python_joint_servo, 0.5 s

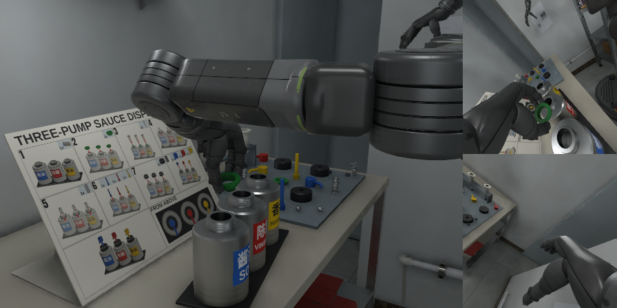R joints -55 145 54 47 138 -66 -31, 628 -316 370, 0 0 -100, 83 56 0, 96, tips 15 -12 123, 21 106 124, 4 106 125, -13 107 122, -28 104 102. L joints 93 131 -92 96 139 -83 -87, 145 555 191, 17 -17 -97, -65 72 -24, 38, tips 15 -19 124, 23 -72 125, 6 -72 125, -10 -42 57, -21 -41 52. Torso joints 328. Base. Camera -483 796 421, 89 -36 -27, -37 -93 0
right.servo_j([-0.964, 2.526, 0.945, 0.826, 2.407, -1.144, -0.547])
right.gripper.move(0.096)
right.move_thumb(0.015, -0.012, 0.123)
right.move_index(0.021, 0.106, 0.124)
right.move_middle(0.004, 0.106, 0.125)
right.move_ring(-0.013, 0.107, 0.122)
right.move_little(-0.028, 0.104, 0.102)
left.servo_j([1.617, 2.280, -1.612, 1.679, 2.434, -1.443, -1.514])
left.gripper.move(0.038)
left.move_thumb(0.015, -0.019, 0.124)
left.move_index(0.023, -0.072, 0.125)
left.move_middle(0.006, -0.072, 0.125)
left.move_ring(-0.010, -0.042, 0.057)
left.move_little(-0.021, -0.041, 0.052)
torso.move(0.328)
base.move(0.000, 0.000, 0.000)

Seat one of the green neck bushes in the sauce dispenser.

left.servo_j([1.647, 2.263, -1.686, 1.515, 2.438, -1.613, -1.709])
left.gripper.move(0.023)
left.move_thumb(0.015, -0.026, 0.123)
left.move_index(0.023, -0.068, 0.125)
left.move_middle(0.006, -0.069, 0.124)
